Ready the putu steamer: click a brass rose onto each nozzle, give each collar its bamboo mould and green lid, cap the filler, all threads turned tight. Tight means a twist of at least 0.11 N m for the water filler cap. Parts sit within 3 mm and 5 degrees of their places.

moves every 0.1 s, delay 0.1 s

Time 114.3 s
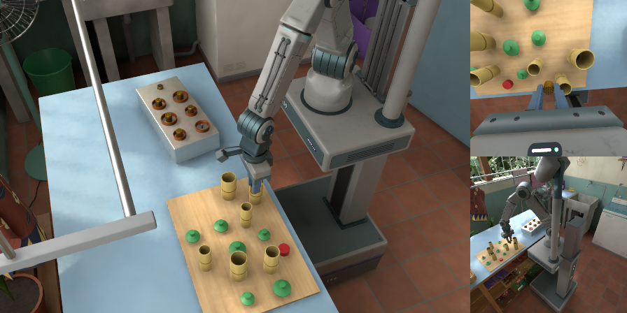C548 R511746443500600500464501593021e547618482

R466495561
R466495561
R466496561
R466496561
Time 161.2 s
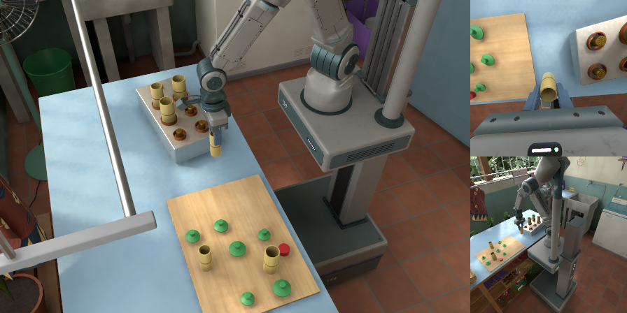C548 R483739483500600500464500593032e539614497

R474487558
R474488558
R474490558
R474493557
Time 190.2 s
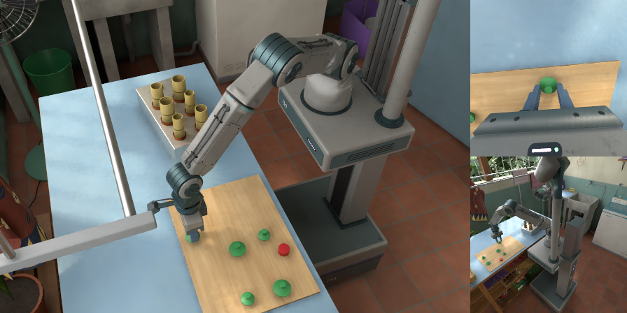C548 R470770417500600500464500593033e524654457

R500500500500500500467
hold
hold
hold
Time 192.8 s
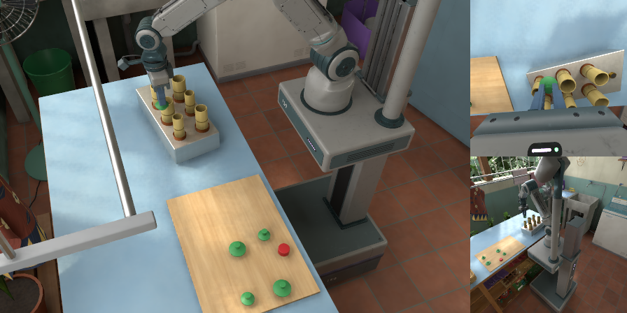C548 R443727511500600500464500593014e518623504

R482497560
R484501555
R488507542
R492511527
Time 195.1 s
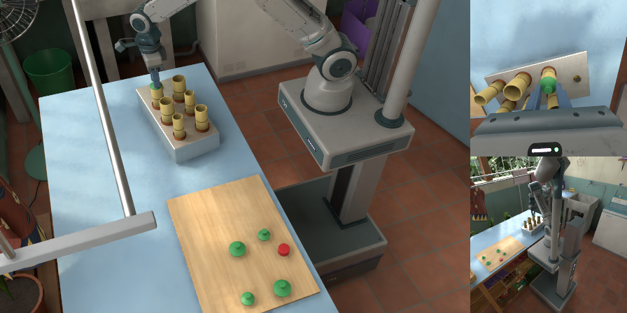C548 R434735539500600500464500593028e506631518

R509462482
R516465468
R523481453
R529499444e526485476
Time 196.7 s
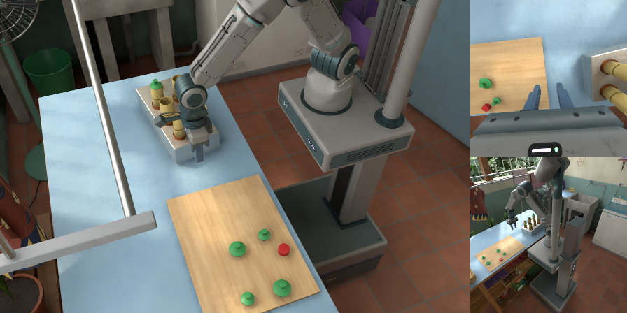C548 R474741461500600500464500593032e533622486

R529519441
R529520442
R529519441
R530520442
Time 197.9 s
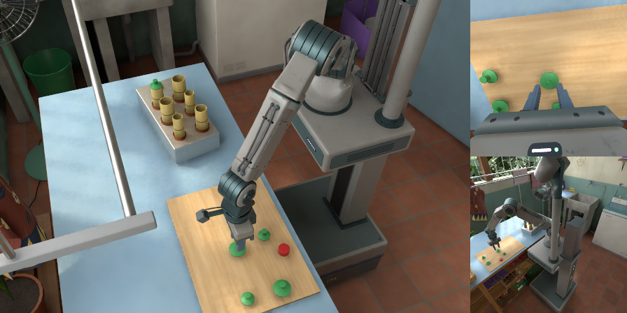C548 R501764407500600500464500593032e543644454

hold
hold
R499507500
R499514501
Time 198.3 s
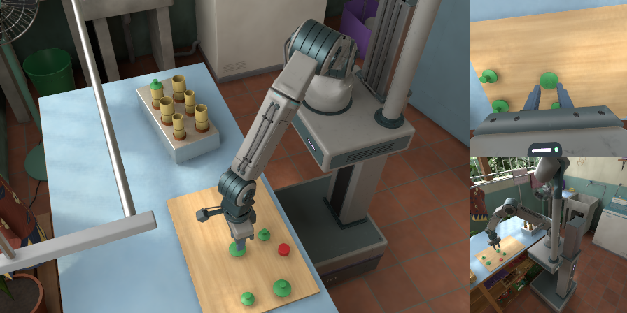C548 R501764407500600499464500593032e543644454

R500517501
R500513500
hold
R500502500
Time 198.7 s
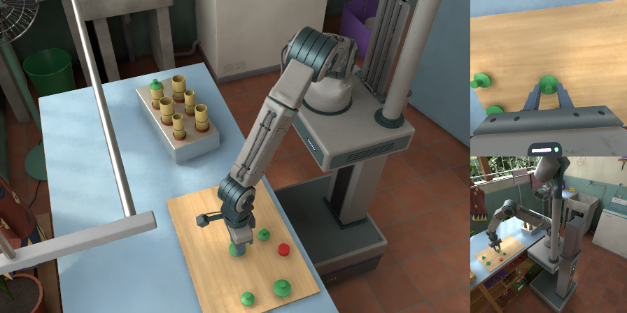C548 R501770407500600500464500593032e541647452

hold
R501500501500500500468
R500500500
R500500500
hold
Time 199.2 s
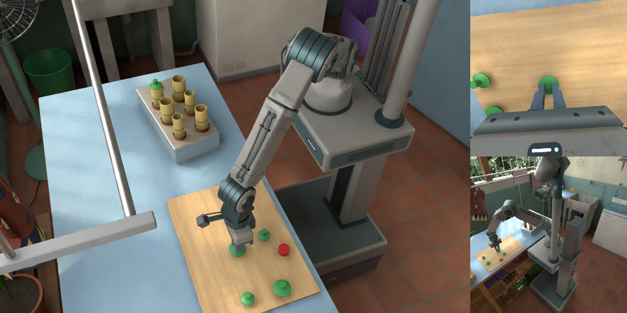C548 R501770407500600500464500593015e541647452

hold
hold
R498488505
R495475513
R490465529
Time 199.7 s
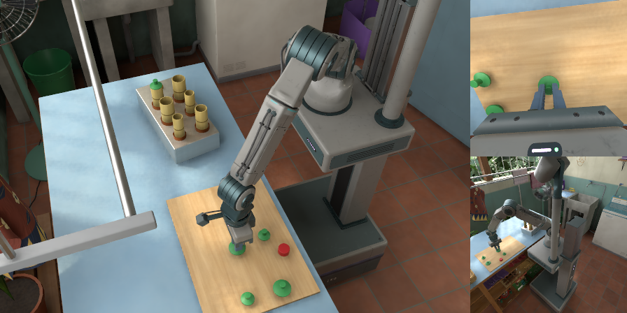C548 R501767408500600500464500593014e541646453

R485464544e500467529
R481466553
R480470557
R479474560
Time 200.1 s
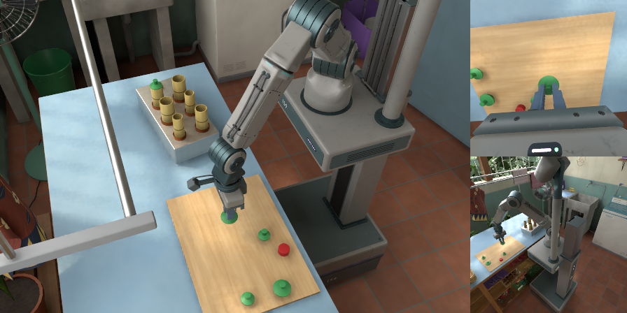C548 R494753426500600499464501593014e541633464

R479476561
R479478561
R479479560
R479481561
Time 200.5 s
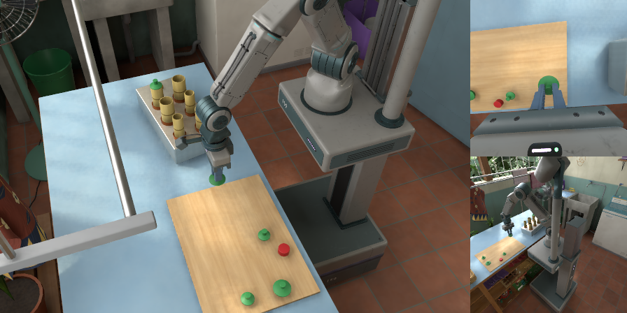C548 R486744451500600499464501593014e538622480

R479481562
R478482562
R478482561
R478482561
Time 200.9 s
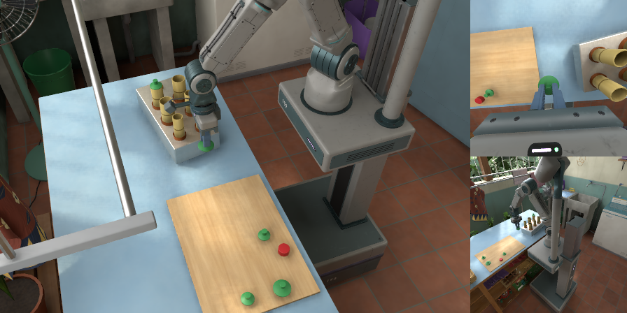C548 R477736477500600499464500593014e537616494

R478482562
R478483562e496496521
R478484562500500500500e494498519
R478485562
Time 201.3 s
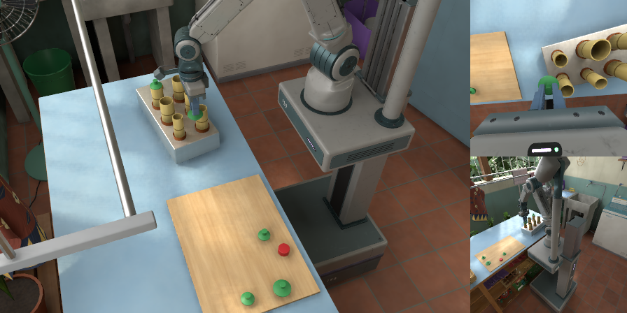C548 R468729502500600500464500593014e535614505

R478486563
R478488563
R478492562
R478499561
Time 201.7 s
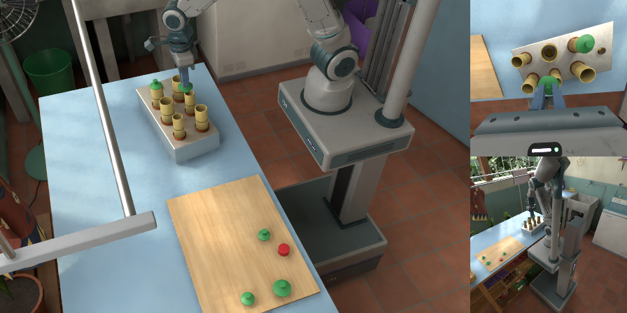C548 R459723528500600500464500593014e530614513

R480506556
R486515540500500501500
R493519523
R497514509
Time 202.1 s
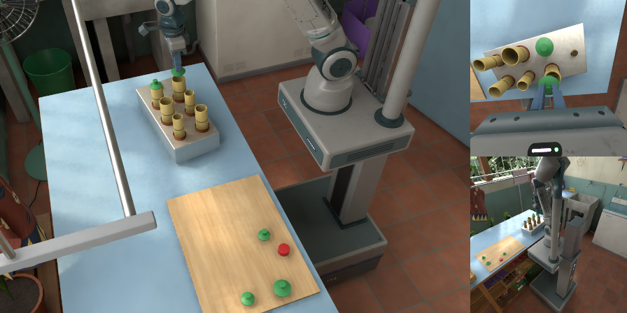C548 R452727548500600500464500593014e520619520

hold
hold
hold
R500500500
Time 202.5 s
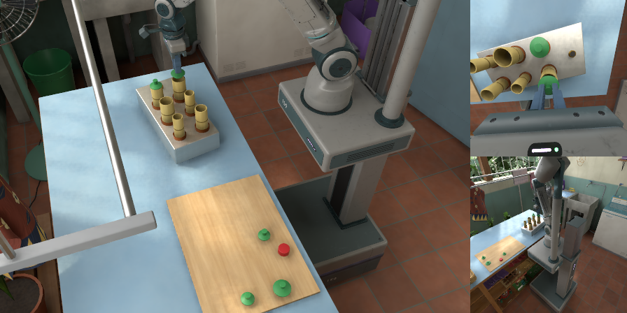C548 R451729549500600500464500593014e518621521

R500501500
R500505500
R500510500
R500511500
R500509500
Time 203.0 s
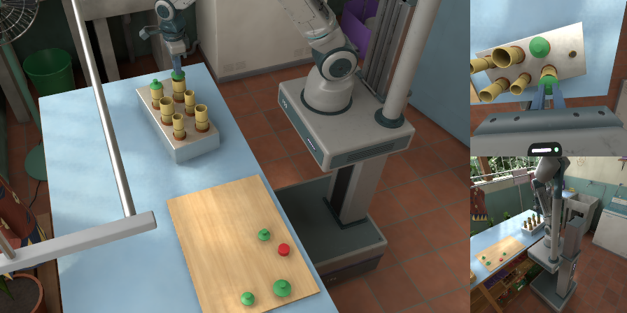C548 R451731549500600500464500593014e517621521

R500507500
R500506500500500500514
hold
hold
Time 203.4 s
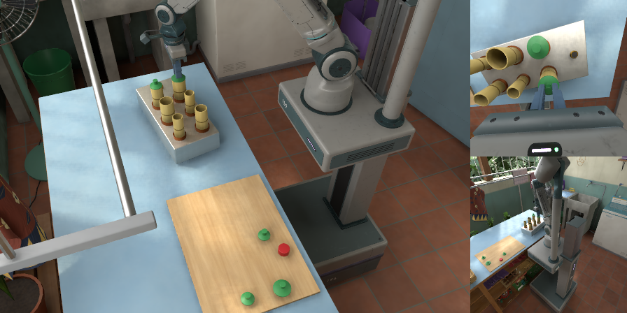C548 R451735549500600500464500593023e515623522

hold
hold
hold
R500487499
R501474496500500500504
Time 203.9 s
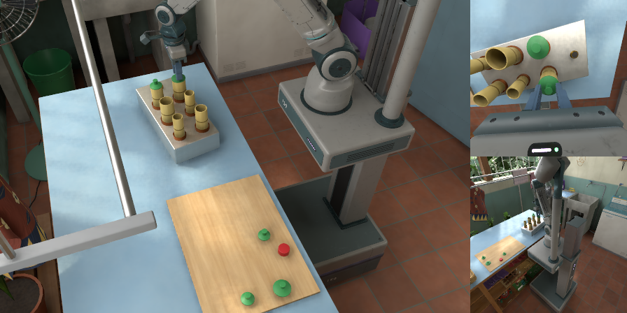C548 R451735549500600500464500593028e515623522

R507469483
R515476467
R522491451e527486480
R527504444
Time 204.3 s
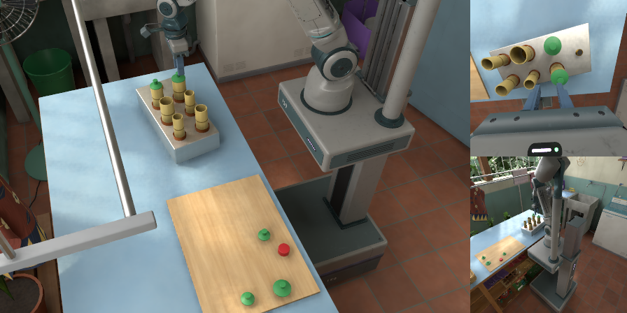C548 R455724540499600500464500593032e523617519

R528511440
R528512440
R528513440
R528513440
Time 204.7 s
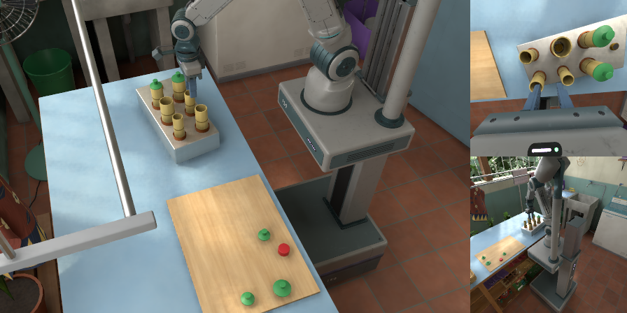C548 R467728516499600500464500593032e533613511

R527513440500500499500
R527513440
R527513440
R528513440500500500500
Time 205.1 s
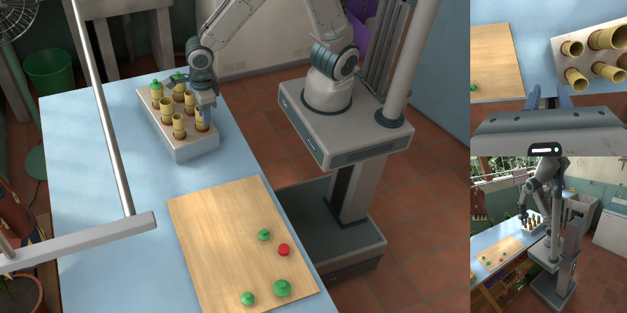C548 R478734491500600500464500593032e538613504

R528513441
R528514441
R527513440e509509469
R527513440
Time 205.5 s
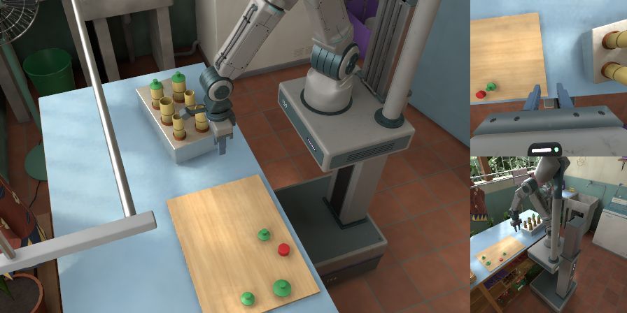C548 R489739466500600500464500593032e541615493

R528513440
R527513441
R527513441
R527513440
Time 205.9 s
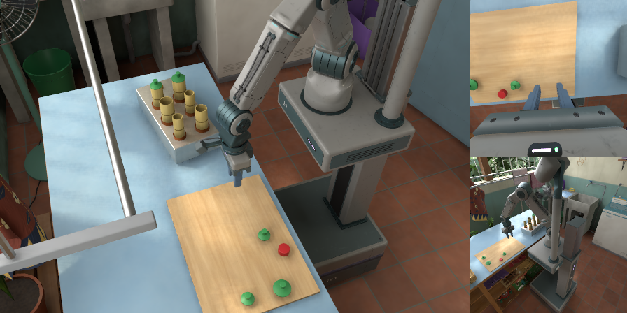C548 R500745442500600500464500593032e545620480

R528513440
R527513440
R527514441
R527514440500500500500
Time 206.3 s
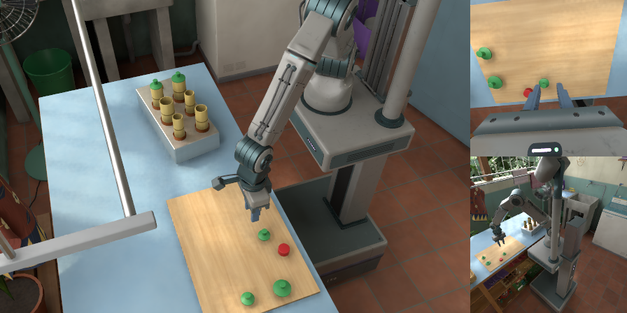C548 R512750417500600500464500593032e550628466

R527513440e517530466
R527513441
R526515443
R523517448
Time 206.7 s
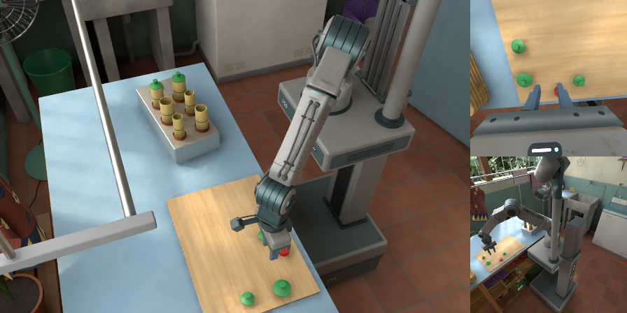C548 R524755393500600500464500593032e557640453

R516519463
R510519479
R504513492
hold
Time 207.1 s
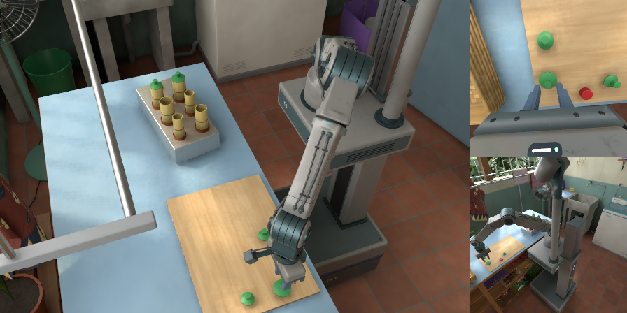C548 R530763379500600500464500593032e560652444

hold
hold
hold
R500507501
